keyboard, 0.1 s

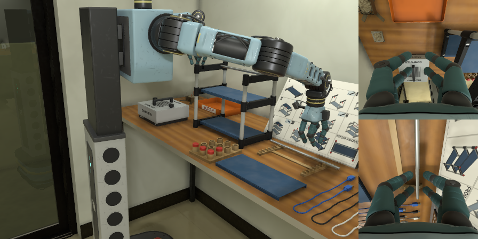R 484 432 1095, 8 100 5, 83 -9 55, 18, tips 19 -17 131, 19 17 131, -19 17 131, -19 -17 131. L 94 239 1668, 0 100 0, 56 0 -83, 25, tips 19 21 131, 19 -21 131, -19 -21 131, -19 21 131. Base. Camera 1297, 0 31 95, 100 -1 0

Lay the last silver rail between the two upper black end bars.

R> d1 f2 s2 x1 L> x1
